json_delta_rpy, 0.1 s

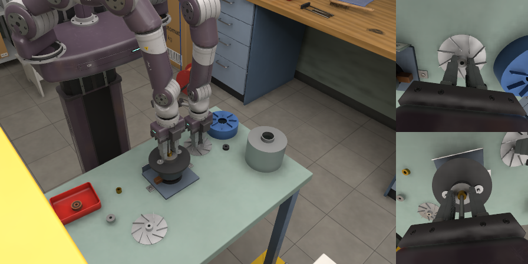R 388 11 120, 0 -1 -100, 0 100 -1, 32. L 331 178 24, 0 0 -100, -1 100 0, 21. Base. Camera 1041 -425 886, -57 49 -66, 64 77 2

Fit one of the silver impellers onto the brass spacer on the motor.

{"right": {"position": {"x": 0.0, "y": 0.3, "z": -0.3}}, "left": {"grip": 0.00}}
